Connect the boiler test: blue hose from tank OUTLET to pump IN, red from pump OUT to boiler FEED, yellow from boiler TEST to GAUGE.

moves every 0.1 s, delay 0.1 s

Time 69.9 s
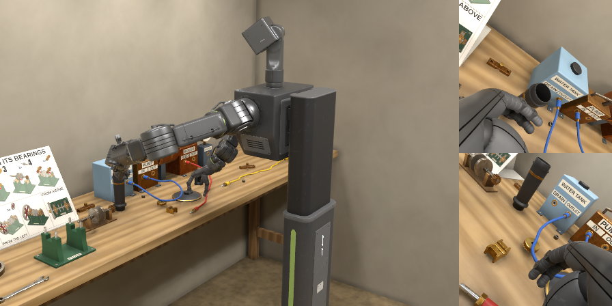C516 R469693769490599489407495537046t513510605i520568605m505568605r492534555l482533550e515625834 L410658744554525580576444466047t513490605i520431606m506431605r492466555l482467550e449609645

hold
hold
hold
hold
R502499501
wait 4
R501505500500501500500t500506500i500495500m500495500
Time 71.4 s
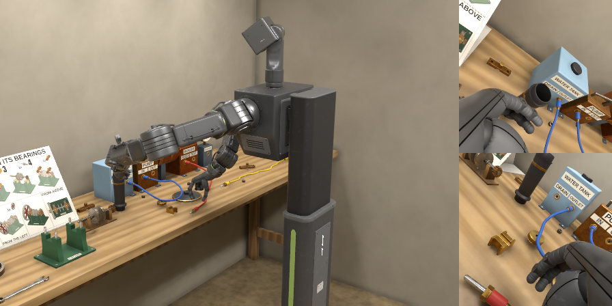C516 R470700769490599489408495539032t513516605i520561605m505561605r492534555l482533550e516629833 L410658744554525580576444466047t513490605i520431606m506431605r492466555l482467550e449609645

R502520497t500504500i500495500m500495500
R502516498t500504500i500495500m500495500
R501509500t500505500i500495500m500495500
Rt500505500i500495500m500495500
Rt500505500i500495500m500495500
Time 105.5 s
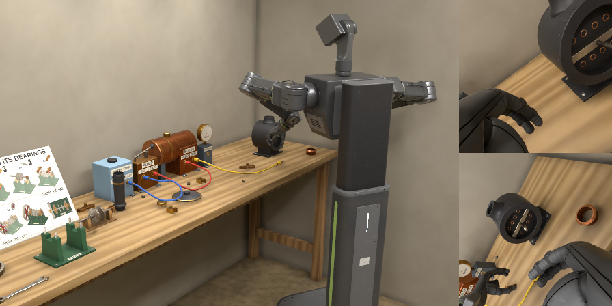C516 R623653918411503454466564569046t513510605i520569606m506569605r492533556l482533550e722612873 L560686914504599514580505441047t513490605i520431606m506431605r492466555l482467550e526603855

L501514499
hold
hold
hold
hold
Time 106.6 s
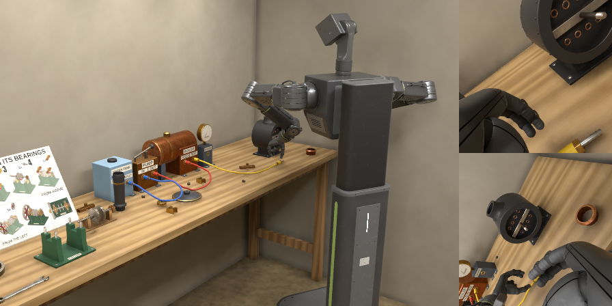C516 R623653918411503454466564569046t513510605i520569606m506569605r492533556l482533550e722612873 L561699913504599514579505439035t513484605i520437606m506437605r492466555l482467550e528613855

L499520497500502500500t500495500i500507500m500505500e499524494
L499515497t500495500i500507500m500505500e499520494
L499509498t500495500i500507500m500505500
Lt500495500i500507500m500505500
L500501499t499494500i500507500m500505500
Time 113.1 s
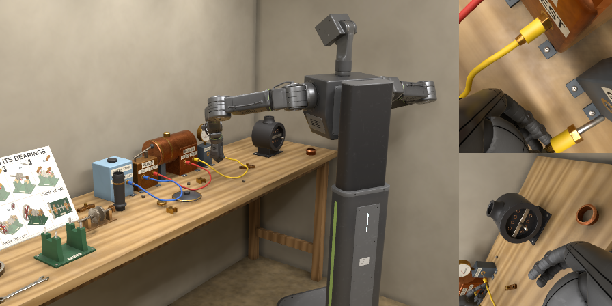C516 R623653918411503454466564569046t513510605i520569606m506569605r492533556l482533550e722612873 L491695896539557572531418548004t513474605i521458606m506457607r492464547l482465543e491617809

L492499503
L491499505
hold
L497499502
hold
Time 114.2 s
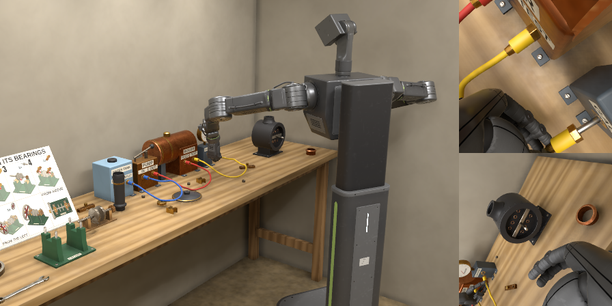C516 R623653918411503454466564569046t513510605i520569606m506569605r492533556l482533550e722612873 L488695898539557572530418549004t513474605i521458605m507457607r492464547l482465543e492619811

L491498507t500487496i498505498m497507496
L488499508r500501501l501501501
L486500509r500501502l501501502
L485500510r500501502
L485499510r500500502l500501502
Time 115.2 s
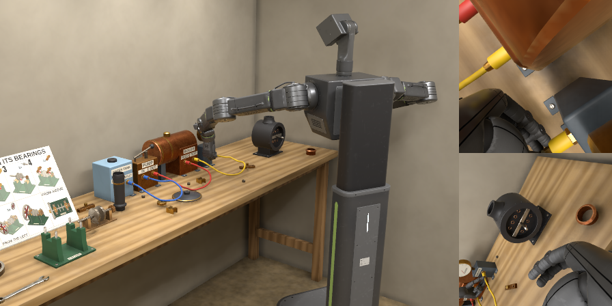C516 R624653917411503454466564569046t513510605i520569606m506569605r492533556l482533550e722612873 L482695902540558571530418549003t511475606i519458605m506459607r492466552l482466547e495621818

Lt503485496
L495499504t502488497i500501500m499503498
L497498502t502502499i502487502m500488500r500500502l500500501
L498498500t502517500i503473502m501472500l501501502
L499497496t502523499i501472500m500469499r500501502l501501502e496493495
L502494489i499477498m499477498r500500502l500501502
L500486481500500500500
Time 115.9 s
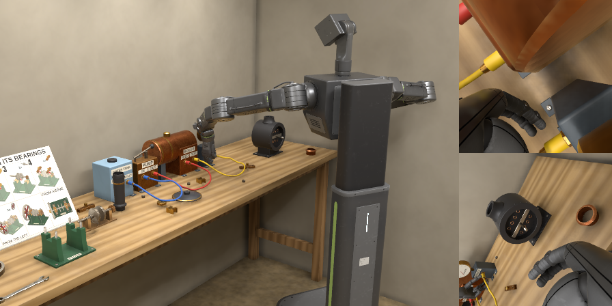C516 R623653919411503454466565569046t513510605i520569606m506569605r492533556l482533550e722612873 L481695903539557572530418549046t513491605i521433607m507431606r492467554l482467549e494620817

L499476476499500501500i499494499l500500501
L498466475497500502500
L502454476495500504500
L508443478492501506500
L517437478490501508500
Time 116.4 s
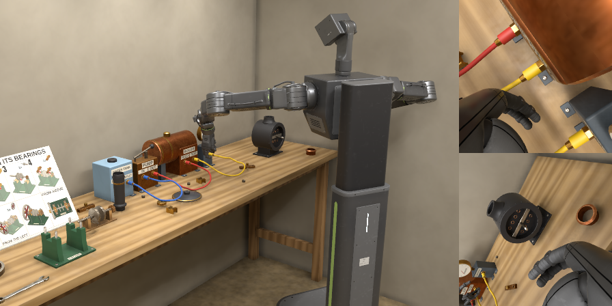C516 R623653918411503454466564569046t513510605i520569606m506569605r492533556l482533550e722612873 L481683894537561570532421552060t512497604i520424605m506424605r492466555l482468550e489613807

L527436476488501510500e494467482
L535439472488501511500e497466484
L542445468488501511500e499462487
L543453467488501510500e501462491
L541461469489501508500e503463495
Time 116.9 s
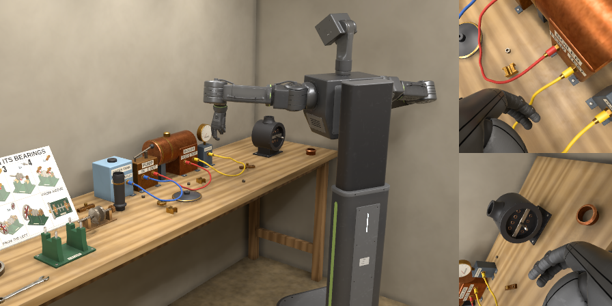C516 R623653918411503454466564569046t513510605i520569606m506569605r492533556l482533550e722612873 L493659883528576559543435562060t512497604i520424605m506424605r492466555l482468550e487599798

L531471476492501506500e504468499
L518483485e504478502
L508492492497500501500
hold
hold
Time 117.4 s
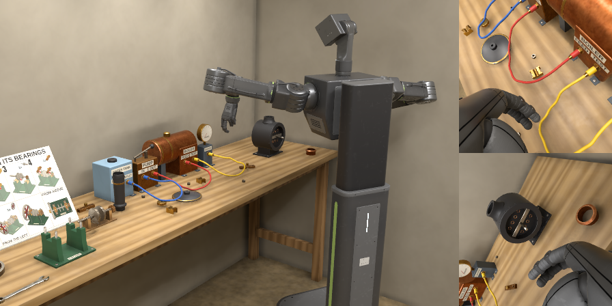C516 R623653918411503454466564569046t513510605i520569606m506569605r492533556l482533550e722612873 L503650875523582552548444567060t512497604i520424605m506424605r492466555l482468550e488588797

hold
hold
hold
hold
hold
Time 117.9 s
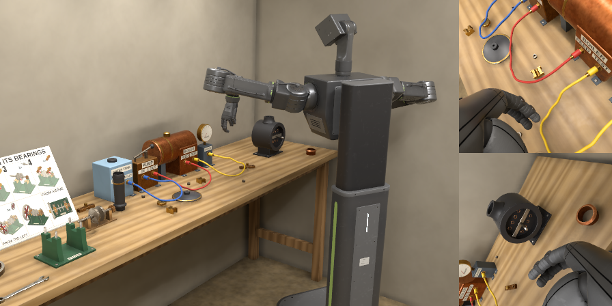C516 R623653918411503454466564569046t513510605i520569606m506569605r492533556l482533550e722612873 L503650875523582552548444568060t512497604i520424605m506424605r492466555l482468550e488587797

hold
hold
hold
hold
hold
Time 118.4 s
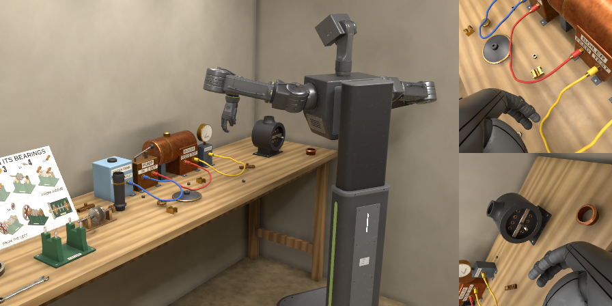C516 R623653918411503454466564569046t513510605i520569606m506569605r492533556l482533550e722612873 L503650875523582552548444568060t512497604i520424605m506424605r492466555l482468550e488587797

done
